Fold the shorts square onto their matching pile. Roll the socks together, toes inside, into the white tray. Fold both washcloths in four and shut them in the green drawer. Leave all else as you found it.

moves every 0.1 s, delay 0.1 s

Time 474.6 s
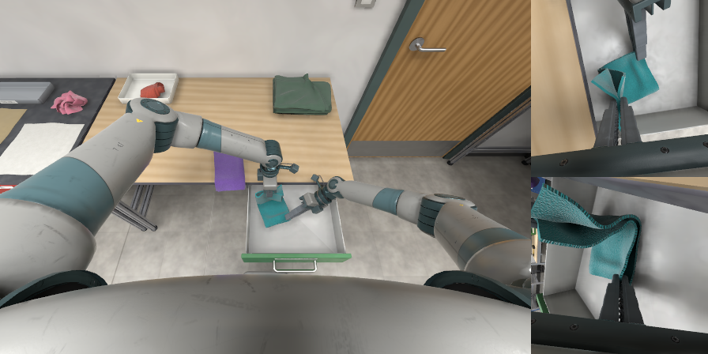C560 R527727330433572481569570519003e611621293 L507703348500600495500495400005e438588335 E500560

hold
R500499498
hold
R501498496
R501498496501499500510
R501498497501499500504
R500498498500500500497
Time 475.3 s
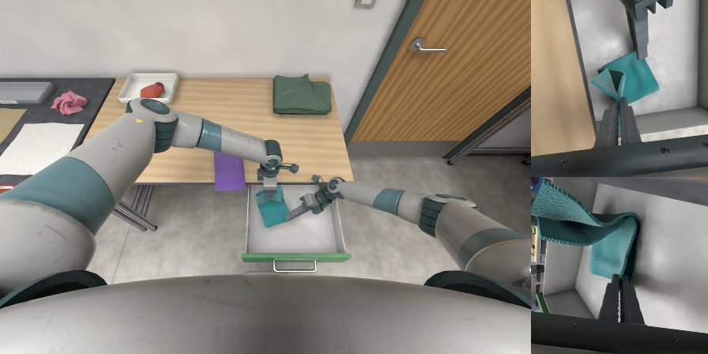C560 R527727329433572481569570519013e612621292 L507703348501600495500495400005e438588335 E500560

R500498499
R500498499500500500505
hold
R501498499
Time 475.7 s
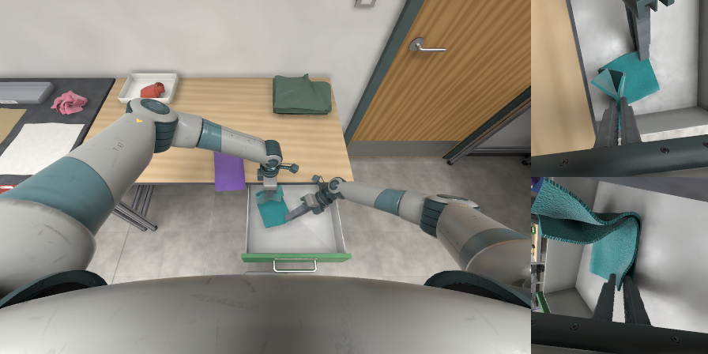C560 R527726329433572481569570519015e612621292 L507703348500600495500495400005e438588335 E500560

R502496500
R503493501
R505490502
R507487502500500499503e509491505
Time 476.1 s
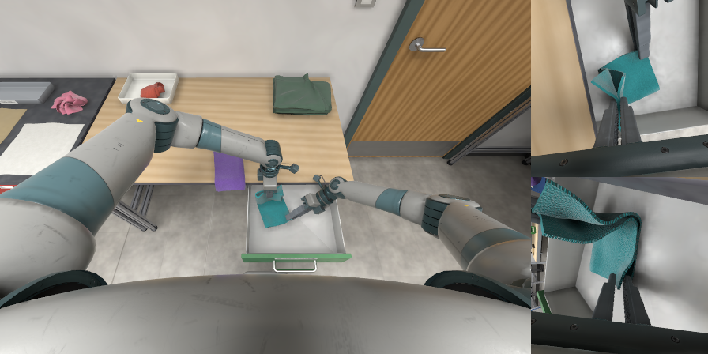C560 R528725330433572481569570520015e614620292 L507703348500600495500495400005e438588335 E500560

R510485503e511489505
R511483503500500500500e513488504
R512481503
R513481501
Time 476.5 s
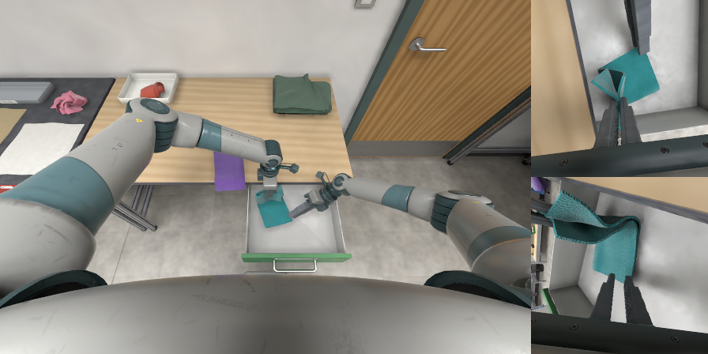C560 R532720331433572481569569520018e619616293 L507702348500600495500495400005e437587335 E500560

R514481499501500499500
R516480496502500499503
R519479492504501498500
R522478488505502496500
